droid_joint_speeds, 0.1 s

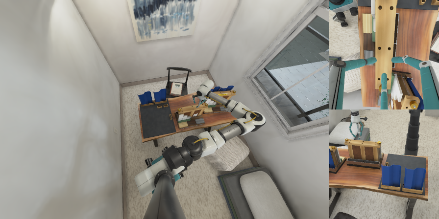R joints 75 103 -86 118 87 -79 61, 331 -596 1053, 0 0 -100, 70 -72 0, 44, tips 0 -28 199, 25 14 199, -24 14 199. Torso joints 509. Base. Camera 27 -45 2014, 39 -22 -89, -50 -86 -1

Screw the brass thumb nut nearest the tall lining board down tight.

[-0.11, -0.08, 0.10, 0.16, -0.05, 0.01, -1.73, 0.75, 0.000, 0.000, 0.000, 0.000, 0.000, 0.000, 0.000, 0.000, 0.000, 0.000, 0.000, 0.000, 0.00]
